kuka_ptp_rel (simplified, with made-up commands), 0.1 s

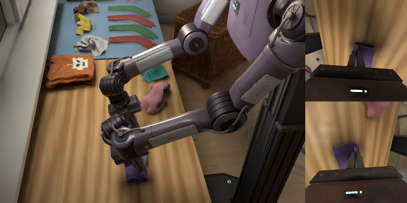R joints 22 -6 1 49 -65 -96 -22, 421 -103 812, -36 0 -93, -93 0 36, 4. L joints 22 -7 2 49 -65 -97 -22, 420 102 814, -37 0 -93, 93 0 -37, 5. Torso joints 888. Base. Camera 502 819 1717, -12 -75 -65, -99 14 3

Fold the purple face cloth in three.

R: PTP_REL {A1 2.65, A2 0.36, A3 -1.07, A4 -4.62, A5 2.61, A6 1.11, A7 -1.78}
R: GRIP(0.0)
L: PTP_REL {A1 2.91, A2 0.44, A3 -0.95, A4 -5.28, A5 2.66, A6 1.44, A7 -2.00}
L: GRIP(6.7)
